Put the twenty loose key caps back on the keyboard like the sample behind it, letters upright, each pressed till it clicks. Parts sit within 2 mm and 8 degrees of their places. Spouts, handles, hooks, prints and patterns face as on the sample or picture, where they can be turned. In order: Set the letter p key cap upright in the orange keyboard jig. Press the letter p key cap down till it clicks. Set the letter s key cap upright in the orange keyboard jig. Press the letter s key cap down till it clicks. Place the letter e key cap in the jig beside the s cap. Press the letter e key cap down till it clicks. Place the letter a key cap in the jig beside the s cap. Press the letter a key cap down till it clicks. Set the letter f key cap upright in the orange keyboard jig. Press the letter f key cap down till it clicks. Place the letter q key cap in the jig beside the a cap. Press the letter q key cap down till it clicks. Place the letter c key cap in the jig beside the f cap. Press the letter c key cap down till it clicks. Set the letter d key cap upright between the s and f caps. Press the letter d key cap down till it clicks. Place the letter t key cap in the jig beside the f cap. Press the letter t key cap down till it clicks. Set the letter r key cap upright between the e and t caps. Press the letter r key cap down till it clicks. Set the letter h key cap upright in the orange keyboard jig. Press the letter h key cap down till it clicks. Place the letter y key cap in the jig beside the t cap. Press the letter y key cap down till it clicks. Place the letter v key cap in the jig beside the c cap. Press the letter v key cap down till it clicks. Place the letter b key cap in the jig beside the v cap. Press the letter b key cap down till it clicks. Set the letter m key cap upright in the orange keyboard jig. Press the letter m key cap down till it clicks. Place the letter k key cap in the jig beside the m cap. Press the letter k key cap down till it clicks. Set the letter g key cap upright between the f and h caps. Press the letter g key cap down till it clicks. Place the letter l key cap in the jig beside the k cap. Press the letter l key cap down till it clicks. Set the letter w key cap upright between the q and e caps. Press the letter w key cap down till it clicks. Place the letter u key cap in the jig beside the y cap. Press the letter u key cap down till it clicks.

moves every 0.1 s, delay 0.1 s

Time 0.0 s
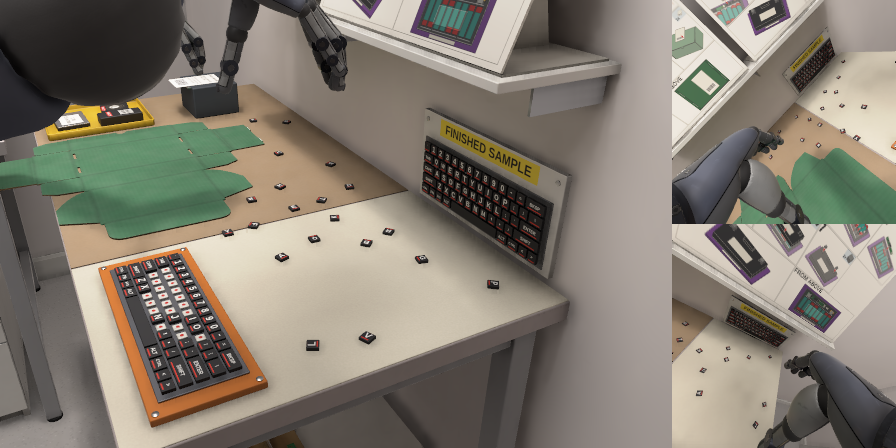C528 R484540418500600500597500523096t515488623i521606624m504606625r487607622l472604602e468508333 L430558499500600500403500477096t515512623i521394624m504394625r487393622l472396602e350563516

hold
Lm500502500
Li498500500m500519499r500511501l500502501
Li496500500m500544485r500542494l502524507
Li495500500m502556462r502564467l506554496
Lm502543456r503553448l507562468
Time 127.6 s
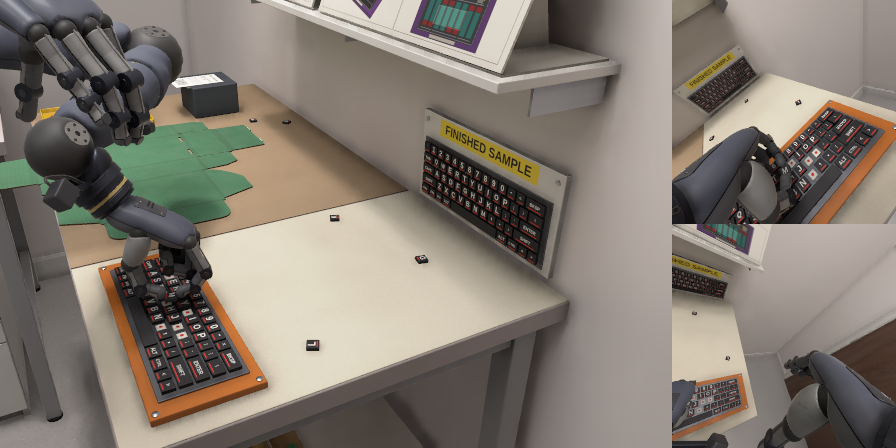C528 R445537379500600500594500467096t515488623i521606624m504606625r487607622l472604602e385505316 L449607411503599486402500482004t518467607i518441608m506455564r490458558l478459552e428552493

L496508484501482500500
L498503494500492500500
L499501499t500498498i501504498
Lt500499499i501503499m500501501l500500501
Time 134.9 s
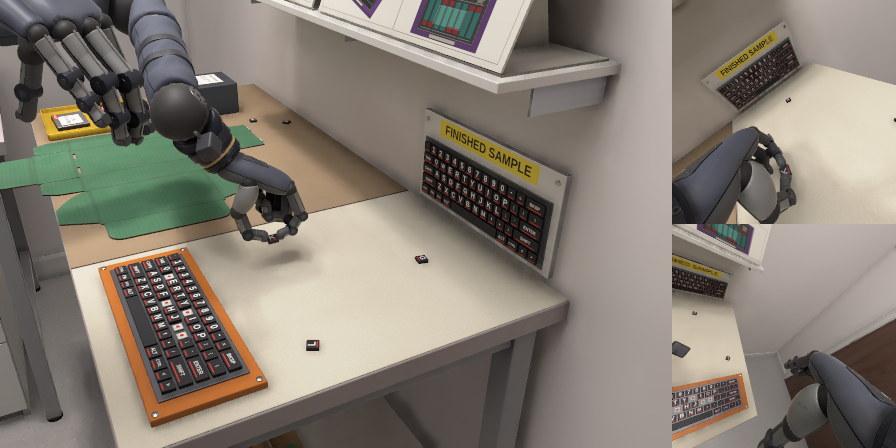C528 R445537379500600500594500467096t515488623i521606624m504606625r487607622l472604602e386505316 L476605441504599487403500474003t517467607i518441608m507456565r490459558l479459552e419536513

L472501452499548501500
L472501451499549501500e508496490
L472504452499548501500e514493482
L473508453499546501500e518493475
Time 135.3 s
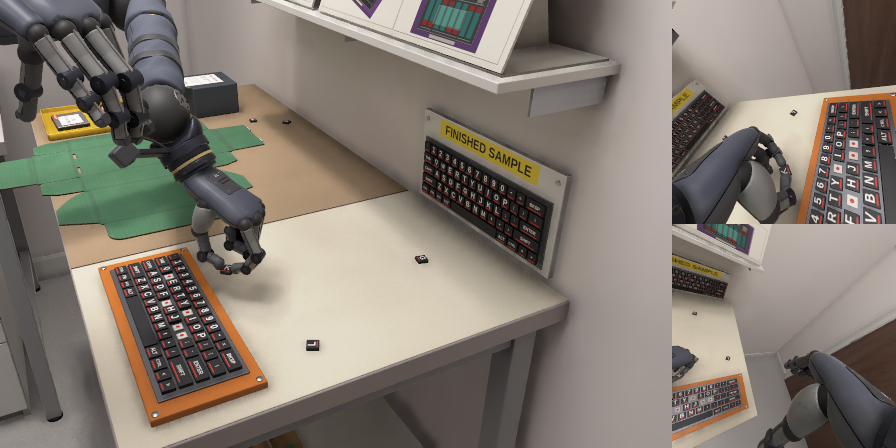C528 R445537379500600500594500467096t515488623i521606624m504606625r487607622l472604602e386505316 L463606420494599489410499544004t517467607i518441608m507456564r490458557l479459552e421535511

Re500501500 L477510459499540500500e518495472
L484509469499530500500e515497476
L490507481499518500500e510500484
L496503492499508500500e504501493
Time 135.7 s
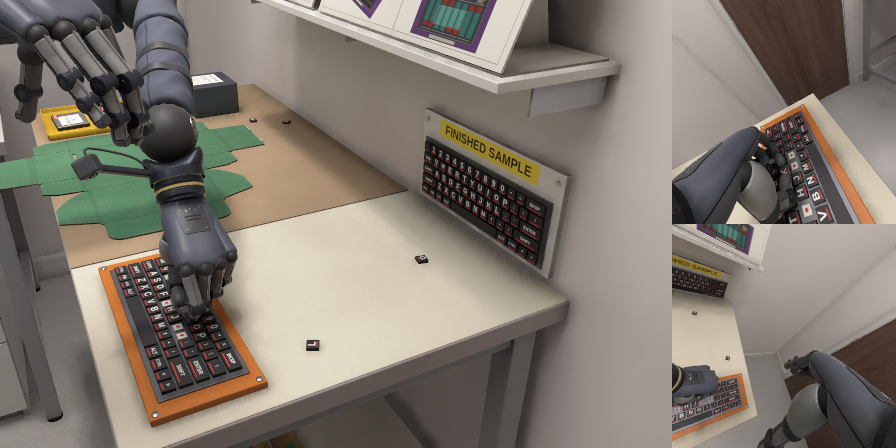C528 R445537379500600500594500467096t515488623i521606624m504606625r487607622l472604602e386505316 L454609405489599493445499584004t517467607i518441608m507456564r490458557l479459552e428533500

Le501501499
hold
L500500500
L500501500t500498499i500503499
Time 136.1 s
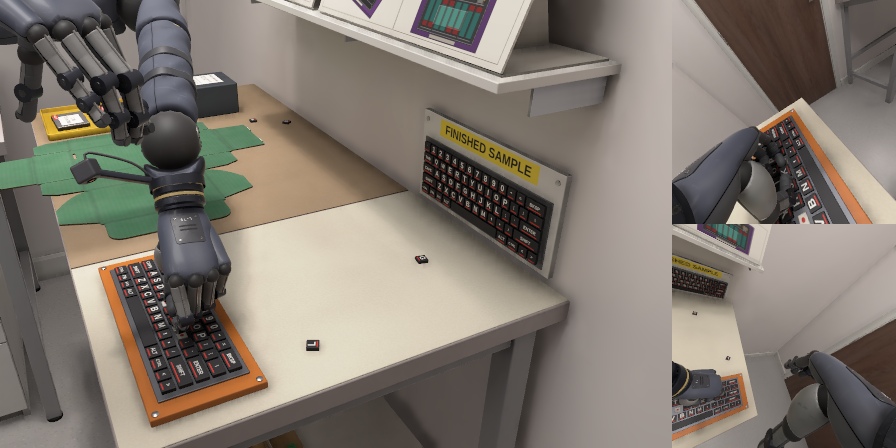C528 R445537379500600500594500467096t515488623i521606624m504606625r487607622l472604602e386505316 L452610402488599494455500589004t517467607i518441608m507456564r490458557l479459552e429533498

L500504500500500501500t500499500i500501500
L500506500t500501500i500499500
L500505500t500503500i500497500
L500503500t500505500i500495500
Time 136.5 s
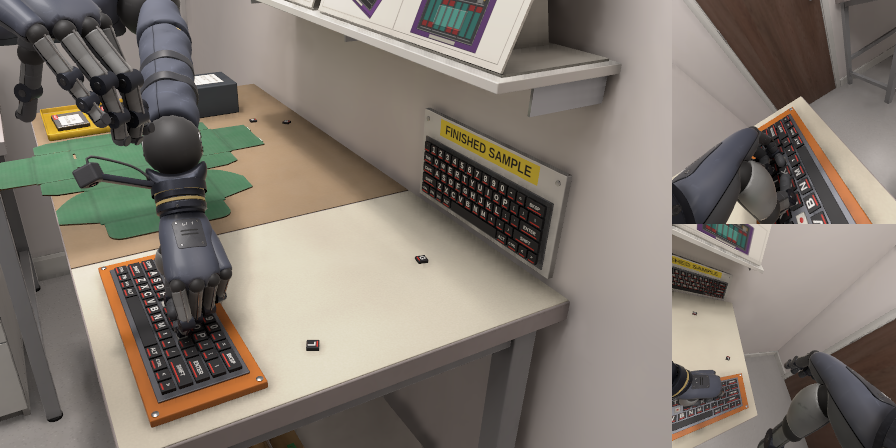C528 R445537379500600500594500467096t515488623i521606624m504606625r487607622l472604602e386505316 L452612402487599494455500589004t517468607i518441609m507456564r490458557l479459552e429534498

Lt499508500i499491499m500500502r500501502l500501501
L500499500t499509501i499493499m500501505r500500503l500500503
L500496500t499508501m500501507r500501504l500501503
L501494497500499496500m500501507
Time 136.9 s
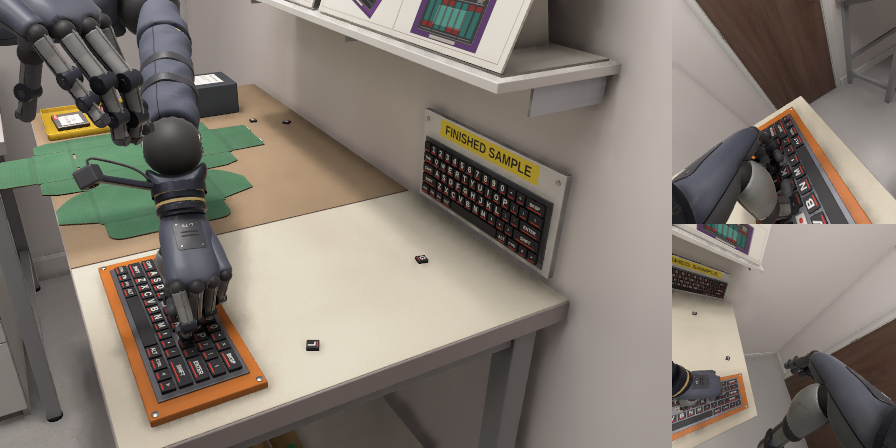C528 R445537379500600500594500467096t515488623i521606624m504606625r487607622l472604602e386505315 L452612402487599494455499589017t517476607i517432608m507456567r490459560l479460554e429534498

L503495491502499488500t501498500m500500505l500500502
L504497487503500483500r500500502l500500502
L504499488502500485500t501496499
L503503493501500490500m500500501r500500502l500500502
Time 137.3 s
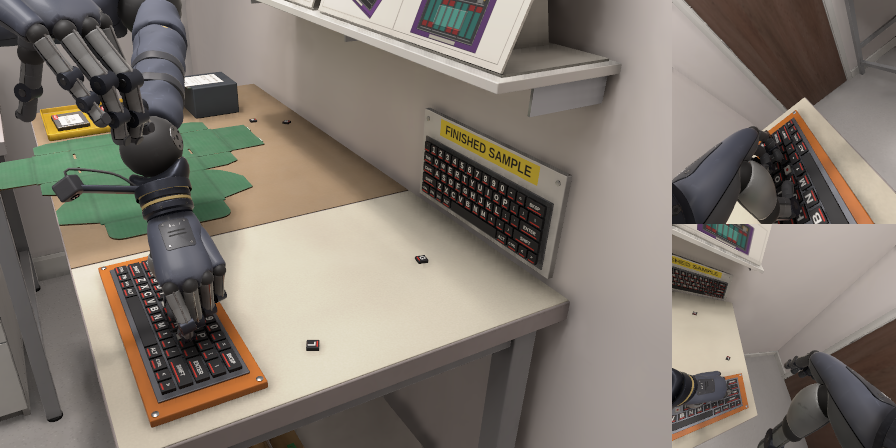C528 R445537379500600500594500467096t515488623i521606624m504606625r487607622l472604602e386505316 L454610399501600497455504589017t517476607i517432608m506457573r490460562l478460556e430534496

L501507497t500499500r500500502
L500509500
L500510500r500500502l500500501
L500512501
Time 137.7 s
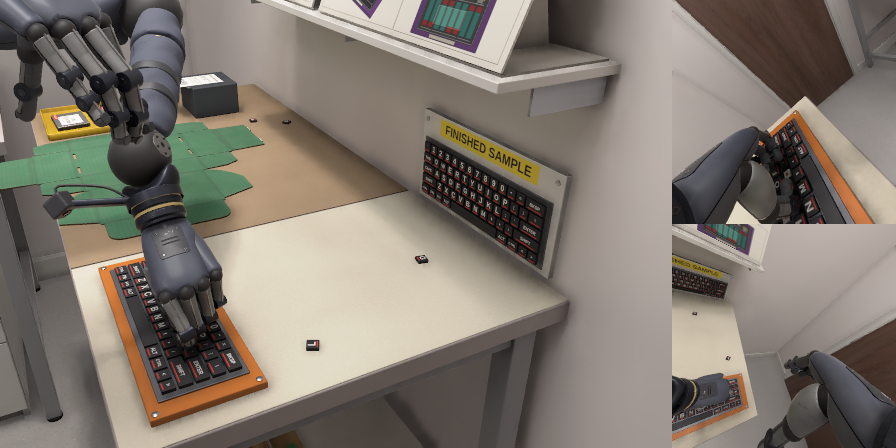C528 R445537379500600500594500467096t515488623i521606624m504606625r487607622l472604602e386505316 L455612397510599497455507589015t517474605i517432608m506457574r490460565l478460558e430537494

Ll501501501
hold
L501510500i500501500
Lt501498501i501503499m500500498r500500498l500500498
L501508500m500500497r500500497e501500498
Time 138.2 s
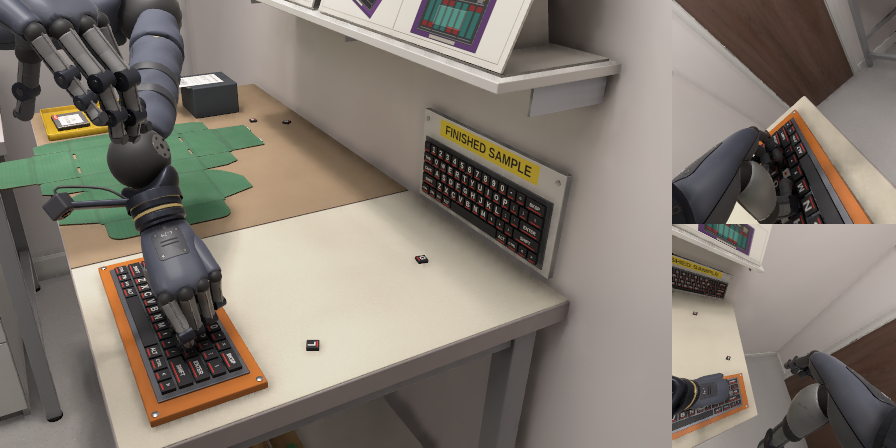C528 R444537379500600500594500467096t515488623i521606624m504606625r487607622l472604602e386505316 L455612397510599497455507589014t516473604i517432607m506457574r490460566l479461559e430537494

L501503500t501498501i500503499m500500497l501500497
L501497499i500501500m500500497r500500497
L501489500t500502502i499498502m500500503r499500502l500500502
L505484503501498501500l500500502
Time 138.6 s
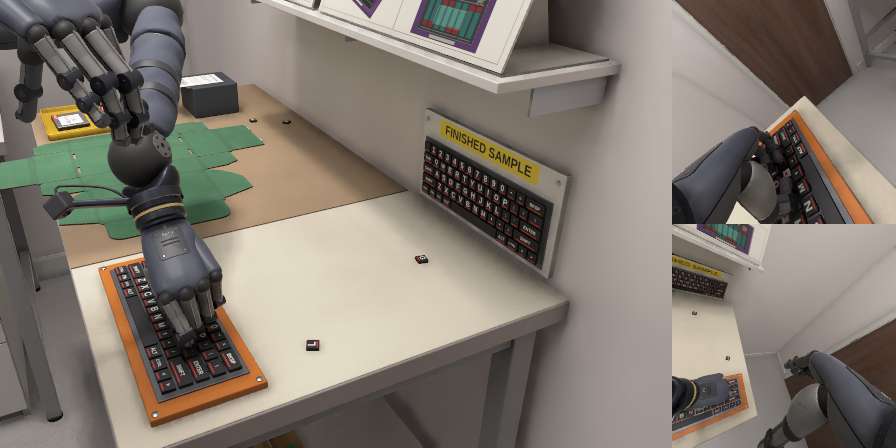C528 R445537378500600500594500467096t515488623i521606624m504606625r487607622l472604602e386505316 L455611397510600498455506589011t517472605i518435606m507457570r491460562l479461556e431536494

L513485508504493503500r500500502
L524490515505487505500i500499500r500500502l500500501
L538494523502481505500l500500501
L549496530499476504500r500500501
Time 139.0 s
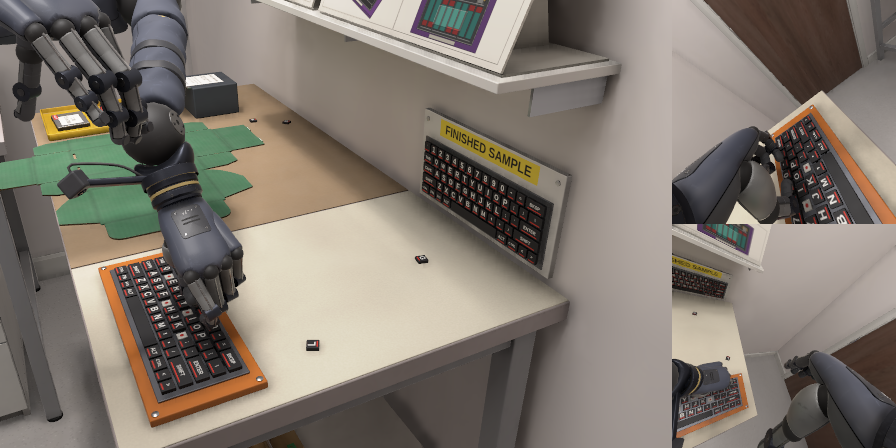C528 R445537379500600500594500467096t515488623i521606624m504606625r487607622l472604602e386505316 L462606402505600503443500582015t517474606i517432608m506457574r490460565l479461559e431531494

L553499535497473503500e496499508
L554500536496472503500
L555500535496472502500
L555500535497472502500
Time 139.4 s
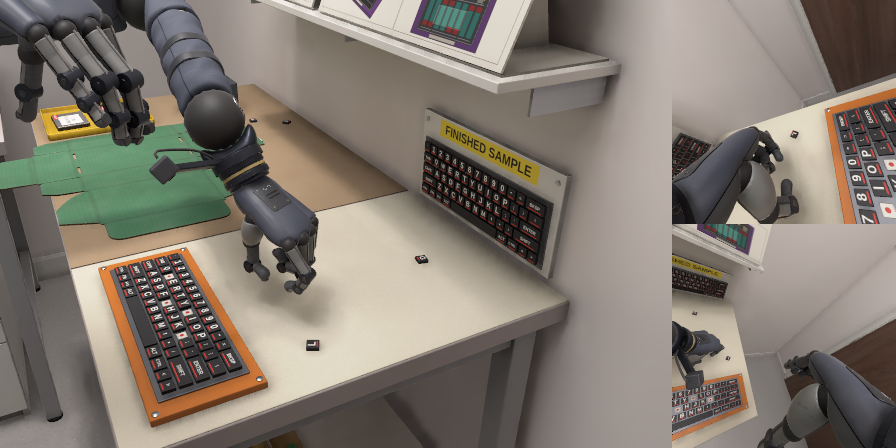C528 R445537379500600500594500467096t515488623i521606624m504606625r487607622l472604602e386506316 L484605416499600499416499554015t517474606i517432608m506457574r490460566l479461559e429531498

L554501536497472501500
L554501535496472501500e505504489
L554503535496472500500e508504483
L553507534496472500500
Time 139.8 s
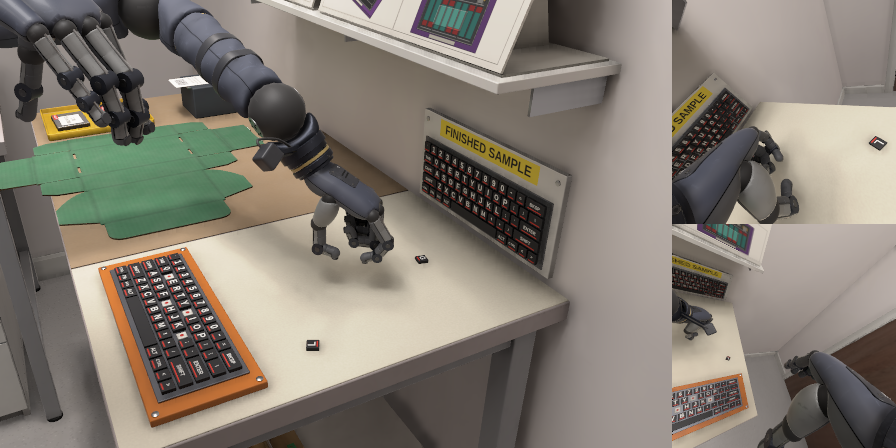C528 R445537379500600500594500467096t515488623i521606624m504606625r487607622l472604602e386505316 L504606429497600494402499521015t517474606i517432608m506457574r490460566l479461559e430534495

L551515533496473499500
L545518529497477499500
L533518521498483499500
L520513512499490499500
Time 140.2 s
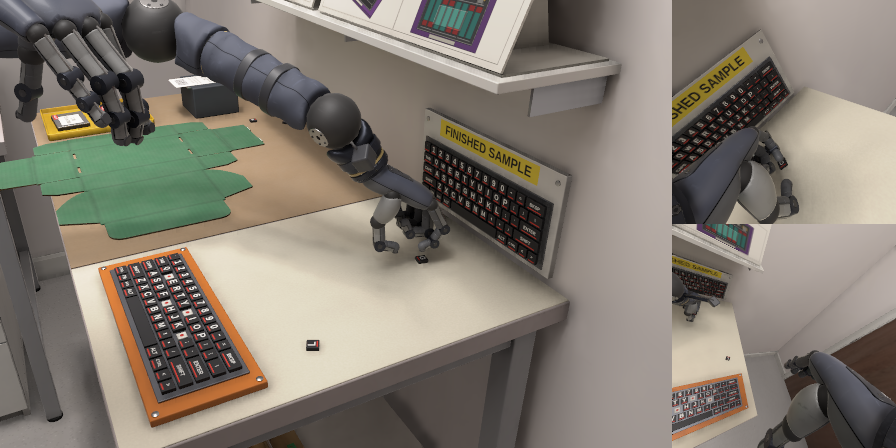C528 R445537379500600500594500467096t515488623i521606624m504606625r487607622l472604602e386506316 L528612445501599487402498480015t517474606i517432608m506457574r490460566l479461559e434540485

L508506504500496499500
hold
hold
L500500500
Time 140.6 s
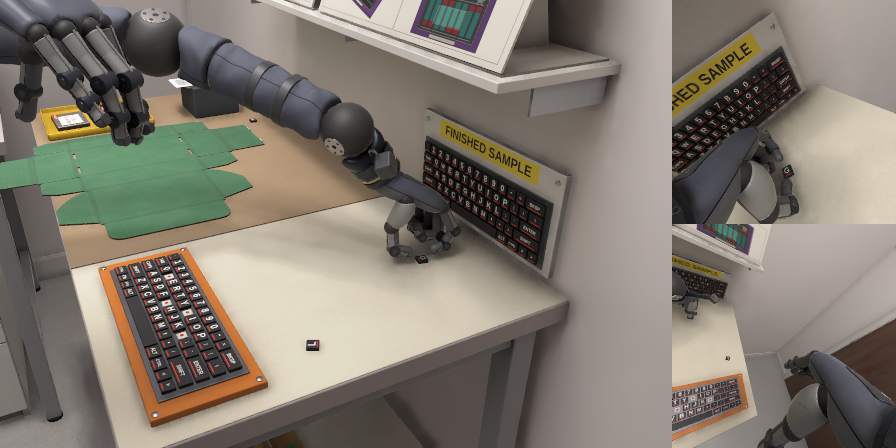C528 R445537379500600500594500467096t515488623i521606624m504606625r487607622l472604602e386506316 L531614447502599486404499474015t517474606i517432608m506457574r490460566l479461559e435543479

hold
L501502499t501495500i501505500
L501506499501500499500
L501508499i501505500
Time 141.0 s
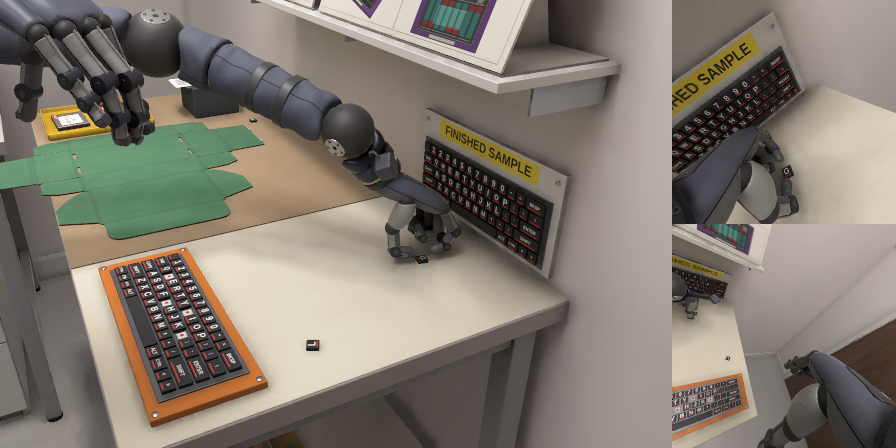C528 R445537379500600500594500467096t515488623i521606624m504606625r487607622l472604602e386506316 L531615446503599486403499474012t517472606i518434608m506457574r490460566l479461559e435544478

L501506500500500499500i500505500
L501503499t500499500i500505500
Lt500499500i500505500
Lt500497500i501505500
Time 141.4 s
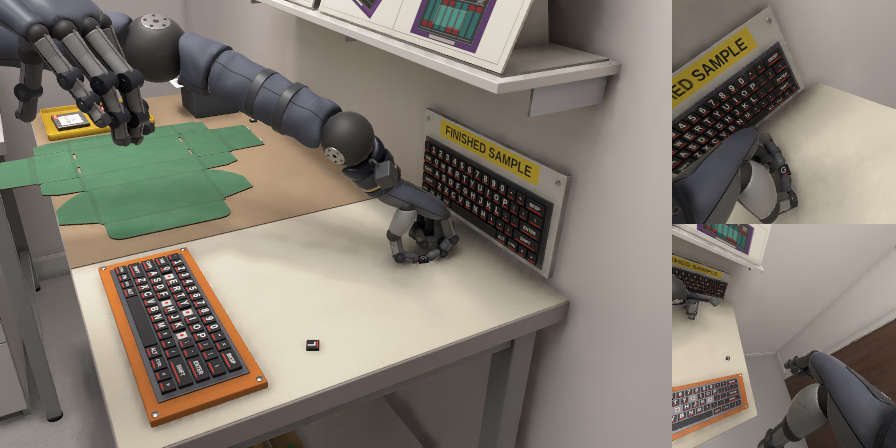C528 R445537379500600500594500467096t515488623i521606624m504606625r487607622l472604602e386506316 L532617446504599487404500474005t518469606i518440608m507457574r490460566l479461559e435545477

Lt500501500i500501500
L500499500t500498499i500502499m500500498r500500499l500500499
L500495500t500497498i500503498m500500497r500500497l500500497
L496487499t501495498i501504498m500500497l501500497
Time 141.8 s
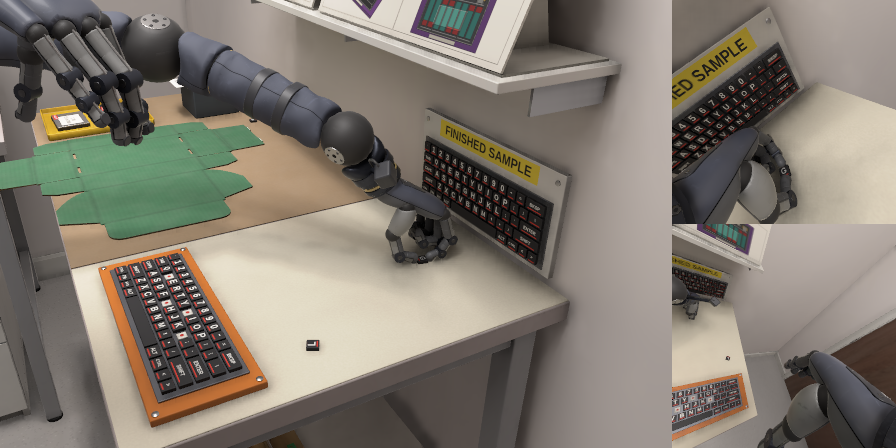C528 R445537379500600500594500467096t515488623i521606624m504606625r487607622l472604602e386506316 L532617446504599487403500474005t517469606i518442608m507457574r490460566l479461559e435545477

L486477495500499500500m500500497r500500497e497478519
L472474490500498500500m500500497r500500497l501499498
L457479484500497500500m500500497l500500498
L445488481500496500500m500500497r500500497l500500498
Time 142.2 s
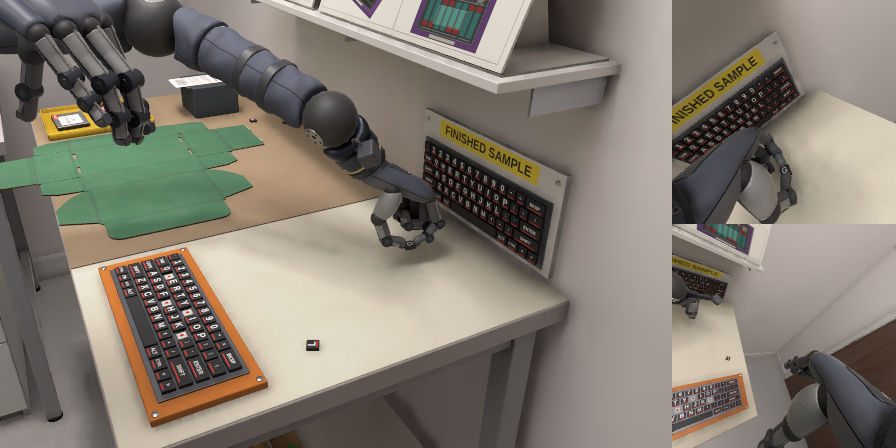C528 R445537379500600500594500467096t515488623i521606624m504606625r487607622l472604602e386505316 L526609444504599487404501472004t518467606i519441608m507456570r490460562l479461556e434538485

L440494478500496500500m500500497r500500497l500500498
Re500500500 L439499477500496501500e493491516
L439500477500496501500m500500497r500499498l500499498e496494509
L438501477500496501500e498497504
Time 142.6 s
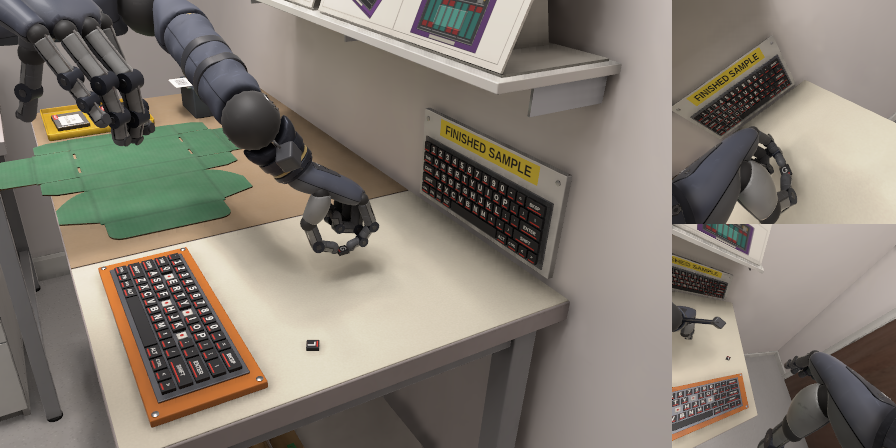C528 R445537379500600500594500467096t515488623i521606624m504606625r487607622l472604602e386505316 L499605434506599487406501466003t518467606i519441608m507456566r490460559l479460553e430532495

L438501477500496501500e500500500
L438501477500496501500t499497498m500499499r499498499e503500493
L438502477500495501500e506501487
L439505477500495501500e509506480
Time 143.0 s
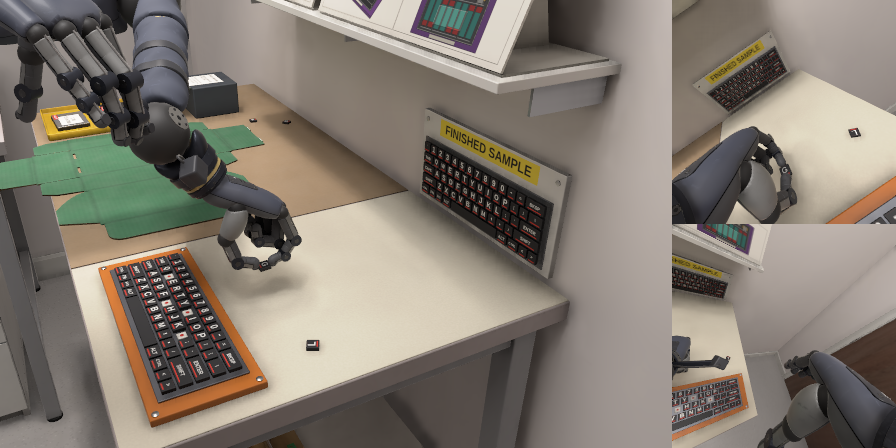C528 R445537379500600500594500467096t515488623i521606624m504606625r487607622l472604602e386505316 L473606424507599487408501460004t518467606i519441608m507456564r490458558l478459552e430532496

L441509477501496501500e510511475
L448511480501497501500e510511473
L462510485500498501500
L477508491500498501500
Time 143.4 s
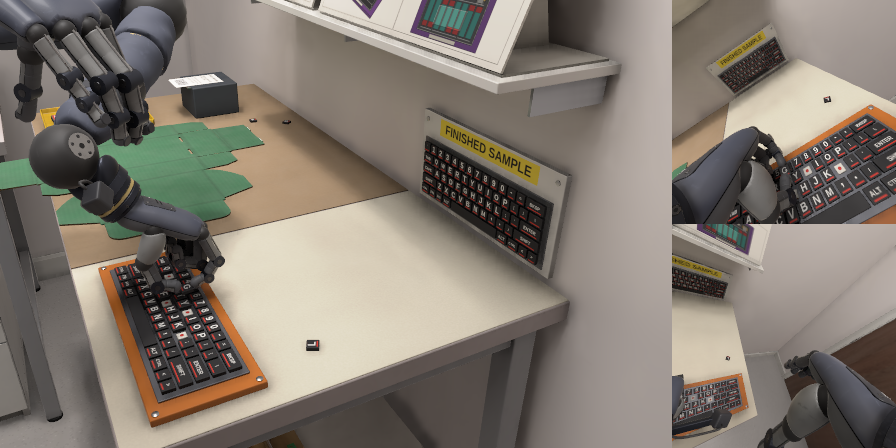C528 R445537379500600500594500467096t515488623i521606624m504606625r487607622l472604602e386505316 L450609416507599488411501455004t518467606i519441608m507455564r490458557l478459552e434535486

L490504496
hold
hold
hold
L500501501500501501500t500498499i500503499
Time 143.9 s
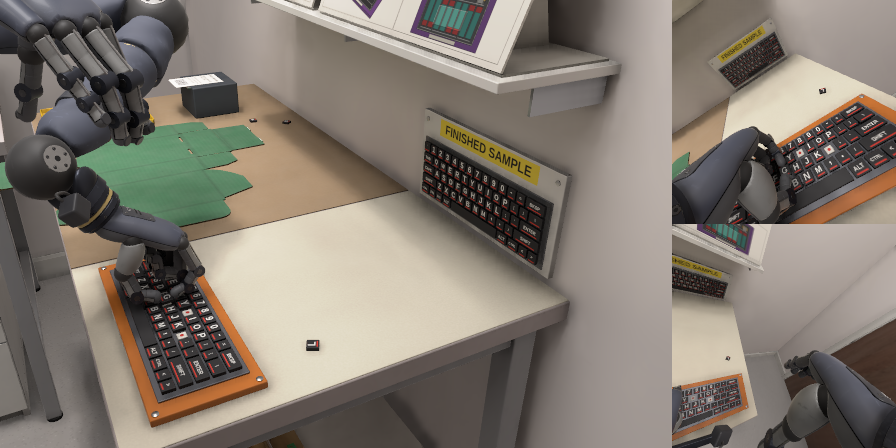C528 R445537379500600500594500467096t515488623i521606624m504606625r487607622l472604602e386505316 L446611414507599488411501454004t518467606i519441608m507455564r490458557l478459552e435537482

L499503501t500499500i500501500
L499504501t500502500i500499500
L499504500500501500500t500503500i500497500
Lt500505500i500495500
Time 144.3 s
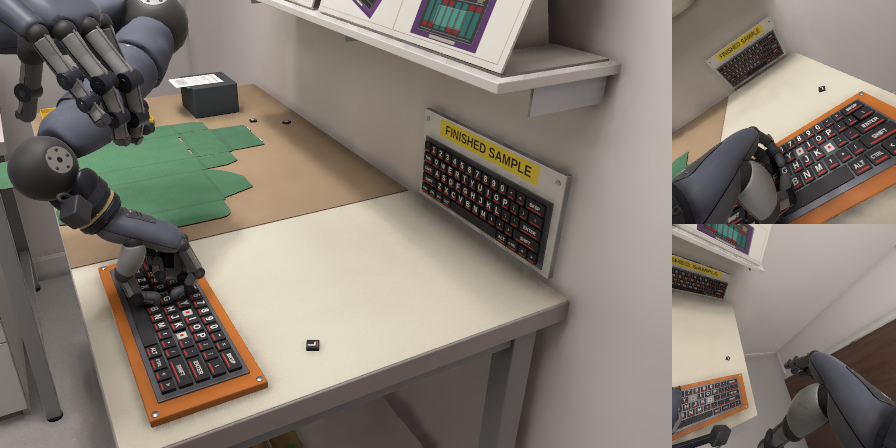C528 R445537379500600500594500467096t515488623i521606624m504606625r487607622l472604602e386505316 L446612414506599488411500455004t518468607i518441608m507455564r490458557l478459552e434538483

Lt499508500i499490500m500500502r500501502l500500501
L500497500t499508500i498490500m500501505r500502503l500500503
L501494501501500500500t499507501i498491500m500500506r500503504l500501503
L507494503509500501500t500501501i499497500m500500506r501502504
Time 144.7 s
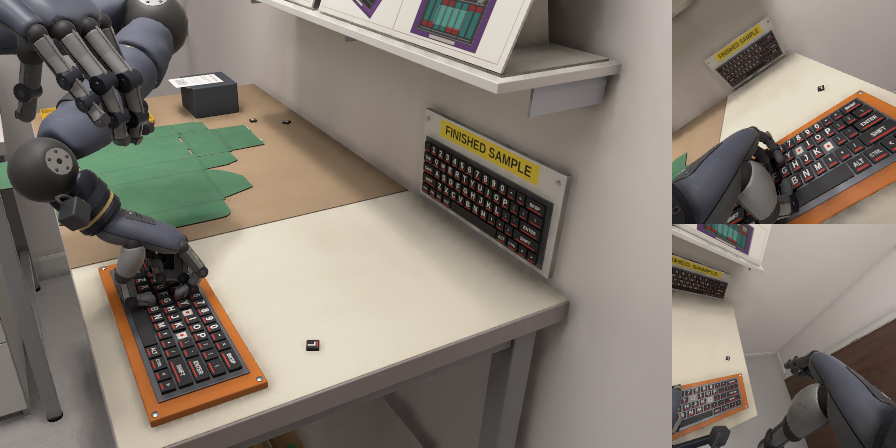C528 R445537379500600500594500467096t515488623i521606624m504606625r487607622l472604602e386505316 L445612414506599488411500455016t517475606i518433608m507456566r490459559l478459553e434538483

L512496504517499503500t500498500i500501500m500500505l500500502
L512499503516499503500i500503500m500501504r500500502l500500502
L509502502512500502500t500498499r500500502e504493483
L504505502r499499503l501501503e502496490
